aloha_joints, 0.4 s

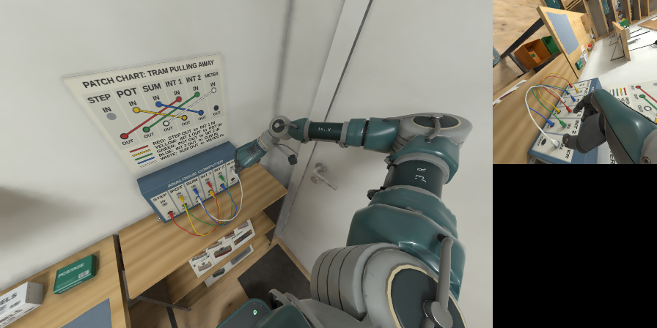R joints 105 79 -121 104 -51 44 81, 484 -264 259, 43 3 -90, -6 100 1, 29, tips 15 16 125, 15 77 126, 7 43 74, -10 40 66, -21 39 59. Torso joints 860. Base. Camera 105 -30 735, 59 -38 -71, -54 -84 0
[1.836, 1.375, -2.109, 1.820, -0.895, 0.768, 1.416, 0.30, 0.015, 0.016, 0.125, 0.015, 0.077, 0.126, 0.007, 0.043, 0.074, -0.010, 0.040, 0.066, -0.021, 0.039, 0.059, 0.860, 0.000, 0.000, 0.000]

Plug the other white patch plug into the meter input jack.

done
